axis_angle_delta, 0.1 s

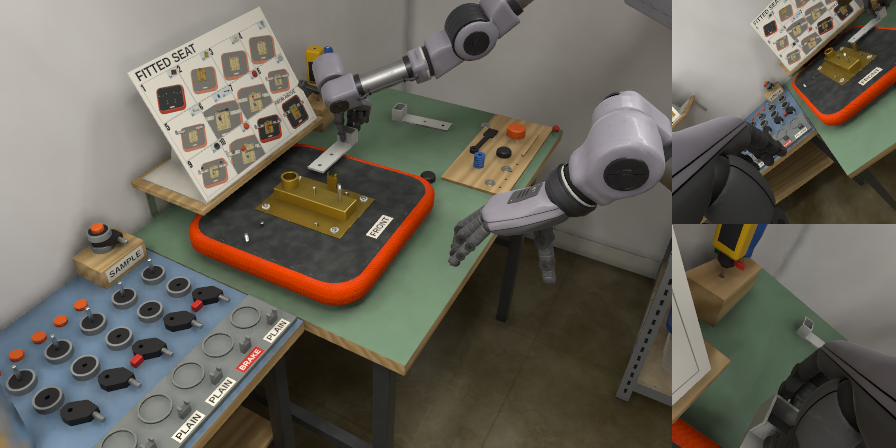R 510 -462 90, 4 6 -100, -68 -73 -7, 24, tips 15 27 124, 22 66 125, 5 66 125, -12 42 56, -28 39 51. L 474 325 325, 6 7 -100, -74 67 0, 96, tips 15 12 123, 26 -105 124, 5 -106 125, -16 -106 122, -40 -102 103. Base. Camera 819 894 893, -15 -77 -62, -98 22 -3

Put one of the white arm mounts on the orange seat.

right position: 0.1 0.0 -0.7; rotation: 0.48 -0.87 0.08 0.4; gripper: 0.9; thumb: 0.5 3.7 -1.7; index: -0.1 -1.7 -0.6; middle: 0.0 -1.8 -0.8; ring: 0.0 0.0 0.1; little: 0.0 0.0 0.1
left position: 0.0 0.0 0.0; thumb: 0.0 0.0 0.0; index: 0.0 0.0 0.0; middle: 0.0 0.0 0.0; little: 0.0 0.0 0.0
base: 0.0 0.0 0.0
